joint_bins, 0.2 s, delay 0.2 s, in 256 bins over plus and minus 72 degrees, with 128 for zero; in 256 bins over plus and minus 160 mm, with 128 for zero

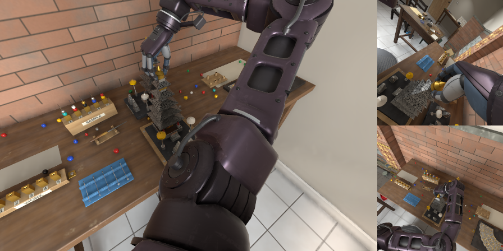R joints 47 121 -50 93 146 -81 -77, 262 -475 1060, 0 -1 -100, 60 80 -1, 19, tips 13 24 104, 20 56 106, 5 54 105, -8 34 54, -18 33 48. Torso joints 610. Base. Head -75 49. Camera 70 -79 1328, 17 -63 -75, -97 -26 0

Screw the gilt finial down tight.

128 139 122 141 127 152 152 13 128 128 128 128 128 128 128 128 128 128 128 127 128 128 127 128 128 128 128 128 128
